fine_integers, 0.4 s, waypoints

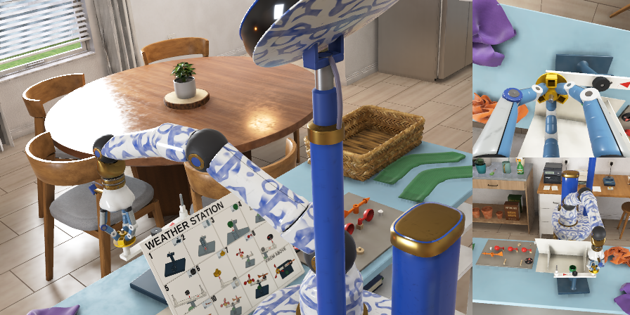R 629 160 202, -1 4 -100, -35 -94 -3, 14, tips 0 -14 146, 13 8 145, -13 8 146. Base. Camera -594 828 1048, 67 -60 -43, -70 -71 -10
62877,15984,20221,-30583,5552,219,1384,0,-1431,14627,1311,798,14534,-1310,751,14591,0,0,0

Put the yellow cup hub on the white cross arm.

62891,15996,20092,-30576,5559,199,1395,0,-1538,14629,1446,783,14554,-1402,770,14595,1,-5,0
